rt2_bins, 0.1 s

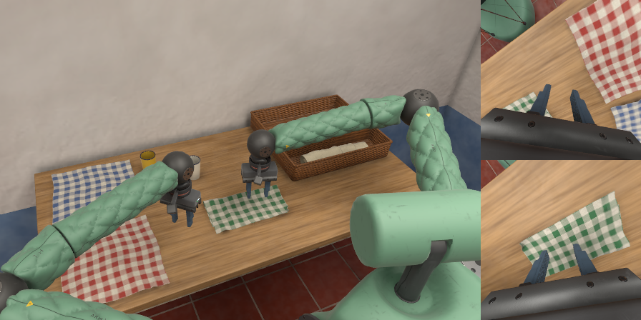R 672 -82 94, -1 0 -100, 36 93 0, 48. L 652 196 121, 0 0 -100, 75 66 0, 39. Base. Camera -130 466 1019, 67 -40 -63, -48 -87 4

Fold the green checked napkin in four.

0 131 132 126 128 128 139 143 129 131 128 128 128 136 166 128 128 128
